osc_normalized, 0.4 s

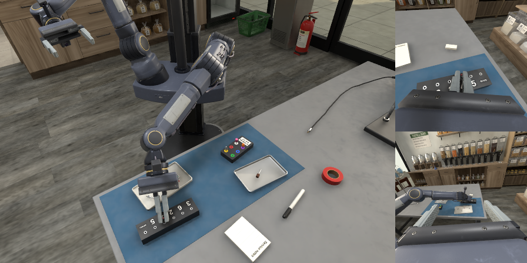R 443 -246 378, 64 74 -22, 75 -66 -3, 110. L 826 91 51, 76 23 -61, 29 -96 0, 6. Camera 1160 259 701, -73 -12 -68, -12 99 -4

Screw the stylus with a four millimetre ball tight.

[0.002, 0.001, 0.000, 0.000, 0.000, -0.001, -1.00, -0.006, 0.004, -0.008, 0.004, 0.011, -0.751, 0.95]
